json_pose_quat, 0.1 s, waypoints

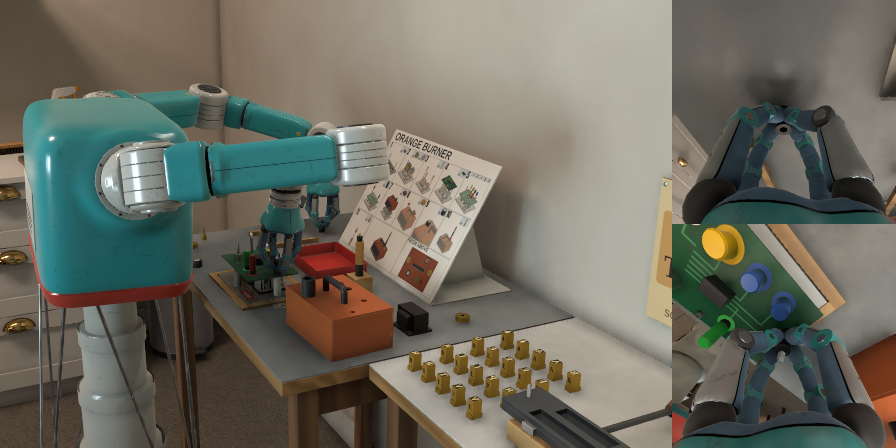R 320 -52 74, -10 10 -99, 5 -99 -11, 8, tips 0 -10 122, 10 0 122, 0 11 123, -11 0 122. L 564 313 25, 0 0 -100, 61 -79 0, 7, tips 0 7 121, 7 0 121, 0 -14 123, -13 0 122. Base. Camera -177 -1521 638, 37 88 -30, 92 -39 0
{"right": {"position": [0.320, -0.052, 0.074], "rotation": [0.052, -0.997, -0.028, 0.048], "gripper": 0.008, "thumb": [0.000, -0.010, 0.122], "index": [0.010, 0.000, 0.122], "middle": [0.000, 0.011, 0.123], "ring": [-0.011, 0.000, 0.122]}, "left": {"position": [0.564, 0.313, 0.025], "rotation": [0.001, 0.946, 0.324, 0.000], "gripper": 0.007, "thumb": [0.000, 0.007, 0.121], "index": [0.007, 0.000, 0.121], "middle": [0.000, -0.014, 0.123], "ring": [-0.013, 0.000, 0.122]}, "base": [0.000, 0.000, 0.000]}

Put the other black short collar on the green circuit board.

{"right": {"rotation": [0.050, -0.997, -0.025, 0.054], "gripper": 0.000, "thumb": [0.000, 0.007, 0.111], "index": [-0.016, 0.000, 0.102], "middle": [0.002, -0.016, 0.103], "ring": [0.013, 0.000, 0.105]}, "left": {"position": [0.565, 0.312, 0.025], "gripper": 0.000, "thumb": [-0.001, -0.007, 0.112], "index": [-0.015, -0.001, 0.105], "middle": [-0.002, 0.015, 0.103], "ring": [0.015, -0.002, 0.102]}, "base": [0.000, 0.000, -0.001]}
